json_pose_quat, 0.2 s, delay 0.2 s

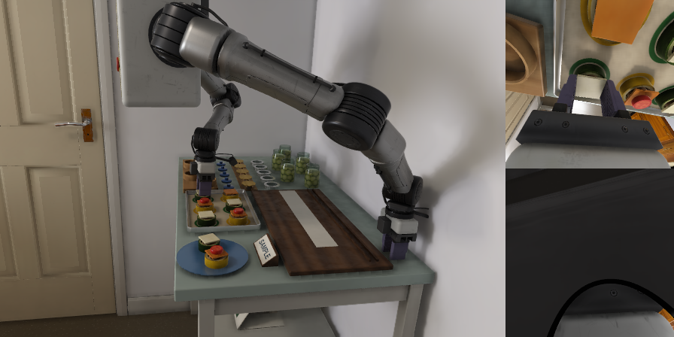R 567 -294 13, 0 0 -100, -10 -99 1, 32. L 140 162 41, -5 0 -100, 2 -100 0, 42. Base. Camera -38 -1059 495, 26 92 -29, 96 -26 4
{"right": {"position": [0.567, -0.294, 0.013], "rotation": [0.003, 0.999, -0.053, -0.001], "gripper": 0.032}, "left": {"position": [0.140, 0.162, 0.041], "rotation": [0.001, 1.000, 0.010, -0.025], "gripper": 0.042}, "base": [0.000, 0.000, 0.000]}

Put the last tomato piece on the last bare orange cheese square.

{"right": {"rotation": [0.002, 0.999, -0.053, 0.000], "gripper": 0.029}, "left": {"position": [0.140, 0.162, 0.042], "gripper": 0.052}}
